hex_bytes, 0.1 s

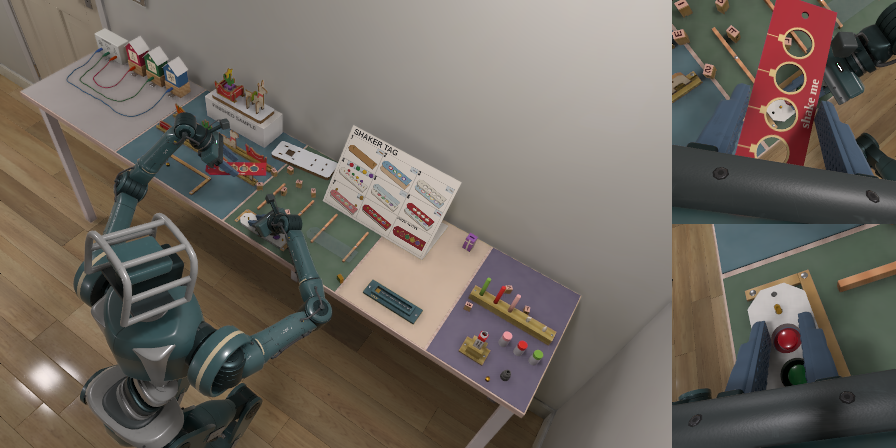R -160 1489 1214, -59 60 53, 67 0 75, 25. L -223 1263 1248, 61 79 7, 11 0 -99, 55. Base. Camera 1518, 6 77 63, 100 -8 0

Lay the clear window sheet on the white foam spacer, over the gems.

86B80A7A5800800800691800800800800800800834800800800
